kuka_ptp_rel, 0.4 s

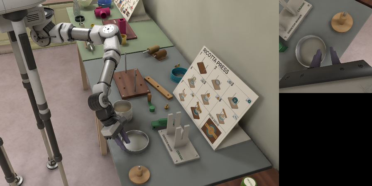R joints 44 98 107 91 113 68 -86, 323 -646 53, 27 -42 -87, -84 -54 1, 28. Torso joints 683. Base. Camera -62 -1362 989, 42 65 -63, 85 -53 0

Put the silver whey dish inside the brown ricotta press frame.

PTP_REL {A1 1.34, A2 -2.75, A3 1.63, A4 -4.03, A5 1.70, A6 -2.20, A7 1.23}
GRIP(28.8)
